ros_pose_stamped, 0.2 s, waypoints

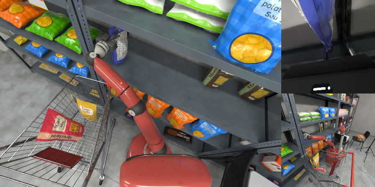R 719 103 1072, 68 -73 8, 73 68 0, 2. Camera 43 245 1594, 42 -24 -87, -33 -94 10
pose: {position: {x: 0.7191, y: 0.1027, z: 1.0716}, orientation: {x: 0.269, y: 0.621, z: -0.292, w: 0.676}}
gripper: {position: 0.0020}

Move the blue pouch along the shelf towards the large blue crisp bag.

pose: {position: {x: 0.7078, y: 0.1080, z: 1.0896}, orientation: {x: 0.270, y: 0.619, z: -0.293, w: 0.677}}
gripper: {position: 0.0017}
